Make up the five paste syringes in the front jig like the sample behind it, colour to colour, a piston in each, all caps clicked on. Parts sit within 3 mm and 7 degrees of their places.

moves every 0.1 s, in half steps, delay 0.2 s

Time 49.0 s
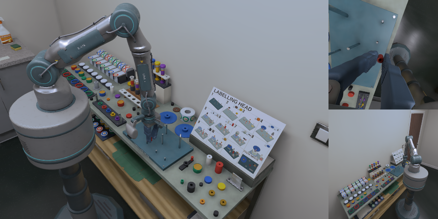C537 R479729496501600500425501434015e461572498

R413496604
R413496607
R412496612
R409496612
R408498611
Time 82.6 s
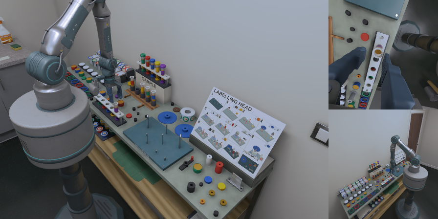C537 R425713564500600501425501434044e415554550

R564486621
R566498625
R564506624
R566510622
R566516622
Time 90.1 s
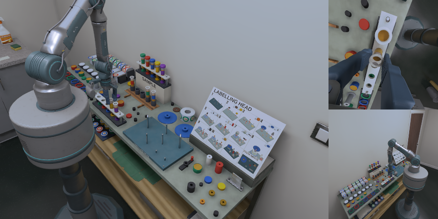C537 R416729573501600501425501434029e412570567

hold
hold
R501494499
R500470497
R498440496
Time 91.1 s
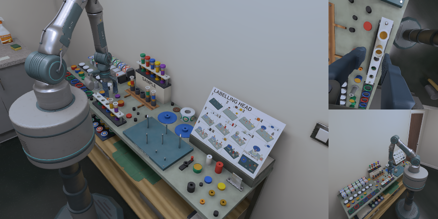C537 R418711574500600501425501434044e409554554

R623492561
R623504561
R621510562
R621514562
R620520561
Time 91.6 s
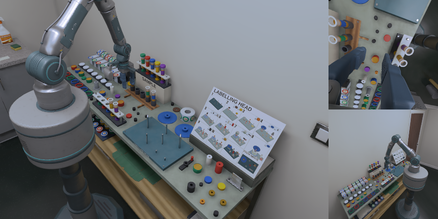C537 R448708589499600500425499434044e423562553

R617532558
R607544555
R573554538
R539554519
R513534506
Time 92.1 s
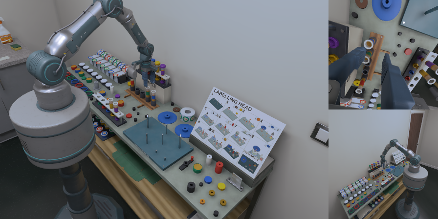C537 R480717606499600500425499434044e437583558

hold
hold
hold
hold
hold
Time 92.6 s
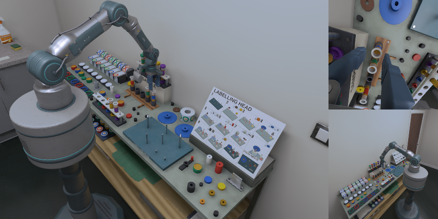C537 R481722607500600500425500434044e438587559

R497500500
hold
hold
hold
R499514499
R500532500
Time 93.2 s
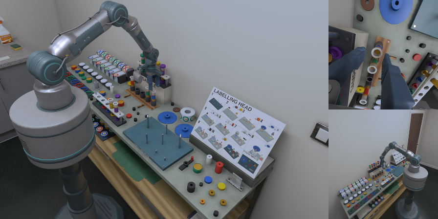C537 R481722607500600500425500434044e438587560

R499546499
R499546499
R500532500
R503516500
R503504500
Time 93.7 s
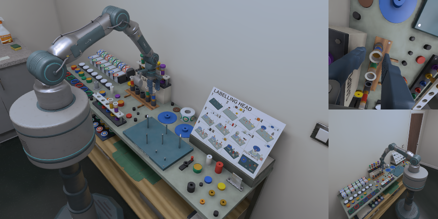C537 R481732607500600500425500434044e440596562

hold
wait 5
R499496499
hold
hold
hold
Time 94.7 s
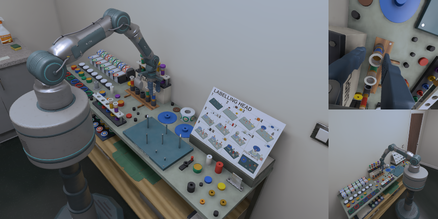C537 R482733608500600500425500434044e440597562

R500496497500500500460
R498496496500500500460
R497498497500500500460
R499498499500500500464
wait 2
R497486497
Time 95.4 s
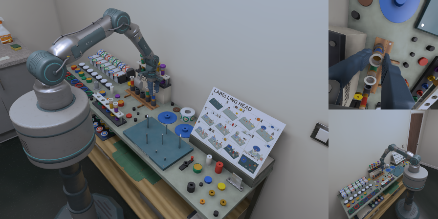C537 R482733608500600500425500434029e440597562

R497464497
R499444499
R499436499
R499426499
R499410499
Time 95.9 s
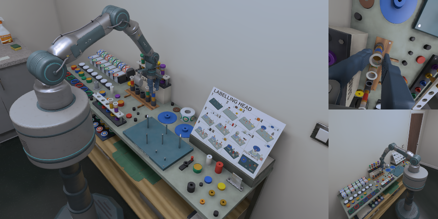C537 R482726608500600500425500434029e439589560

R481408491
R452422482
R420444472
R394460465
R379476462
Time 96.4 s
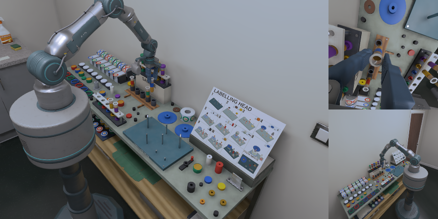C537 R473704604501600501425501434029e430570555

R373486460
R373492457
R374496458
R374500458
R374504458
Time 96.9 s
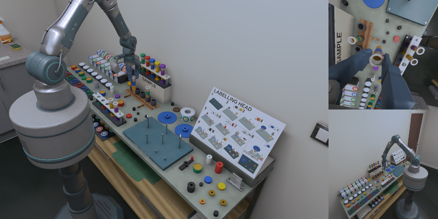C537 R443701595501600501425501434029e413555552

R378514459
R383526460
R407536469
R445546481
R477540490
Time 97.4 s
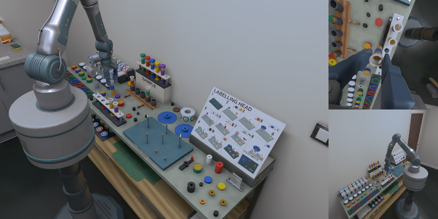C537 R411705585501600500425501434029e399552556

R493520493
hold
R498496496
hold
R500504497
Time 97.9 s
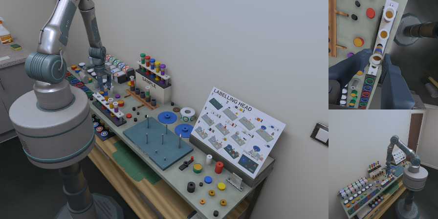C537 R406712583500600500425500434029e398556560

R498516496
R498526496
R500534497
R500540497
R500542497
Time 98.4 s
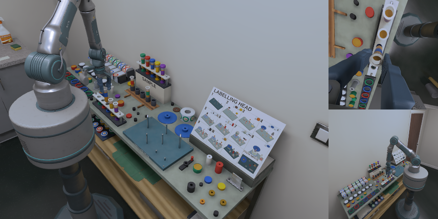C537 R406717583500600500425500434029e399560564

R500538497
R500530497
R500526497
R500524497
R498522496
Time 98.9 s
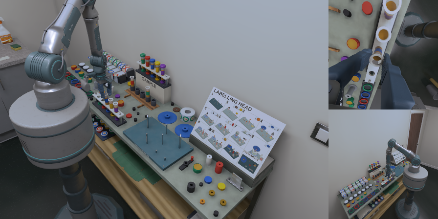C537 R406726584500600500425500434029e402569570

R498524496500500500500
R500518497
R500516497
R498510496
R500502494
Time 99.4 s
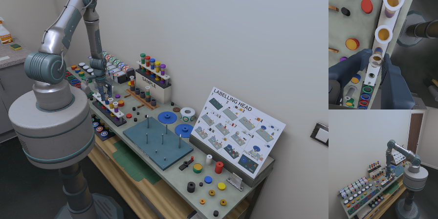C537 R406729584501600502425502434029e402571572

R500496494
hold
hold
hold
hold
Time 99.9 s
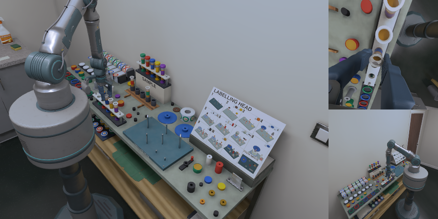C537 R406729584500600501425501434029e402571571

R500496494
hold
hold
hold
R498496496497500500515
hold
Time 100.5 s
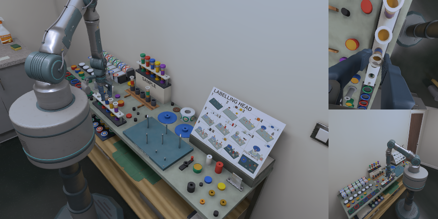C537 R406729584500600502425501434029e402570571

hold
R500498497500500500500
hold
hold
R500482497
